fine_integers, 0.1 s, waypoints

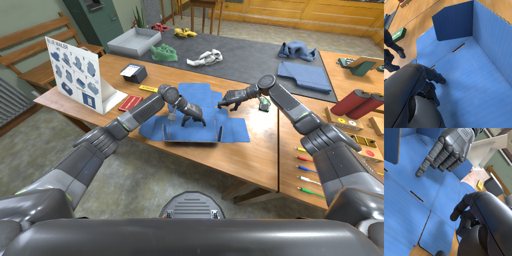R 570 -182 32, 14 25 -96, -1 97 25, 32, tips 15 14 114, 15 79 113, 6 43 73, -10 40 65, -21 39 59. L 479 -11 13, 1 -1 -100, -1 100 -1, 72, tips 15 13 122, 15 -103 124, 6 -44 74, -10 -40 66, -21 -39 60. Base. Head 0 53. Camera 86 -1 549, 57 0 -82, 0 -100 0
56997,-18199,3165,144,29806,3760,3238,1525,1366,11368,1507,7893,11285,607,4314,7349,-965,4027,6494,-2136,3918,5856,47933,-1119,1297,-220,31363,-159,7167,1480,1312,12238,1511,-10326,12415,598,-4384,7446,-965,-4045,6628,-2124,-3902,5993,0,0,0,17,9190

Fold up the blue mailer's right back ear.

57056,-18228,3159,144,29893,3560,3292,1530,1205,11169,1505,8167,11296,606,4409,7431,-968,4048,6517,-2101,3912,6036,47815,-829,390,-244,31388,9,5710,1472,582,12362,1551,-9081,12696,599,-4340,7450,-967,-4046,6588,-2145,-3903,5990,-3,-3,-5,43,9167
